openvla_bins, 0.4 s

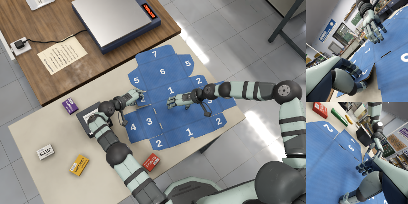R 117 25 1276, -18 36 92, -98 -7 -17, 73, tips 13 -4 104, 18 82 105, 3 82 105, -10 82 102. L -68 -9 1281, 30 13 94, -67 74 11, 20, tips 13 -23 104, 18 -56 105, 3 -56 105, -10 -56 102. Base. Camera 1210, 3 -37 -93

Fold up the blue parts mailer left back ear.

128 128 128 128 128 128 183 128 128 128 128 128 128 128 128 128 128 128 128 151 111 109 129 128 132 64 128 128 128 128 128 128 128 129 128 128 128 128 128 128 128
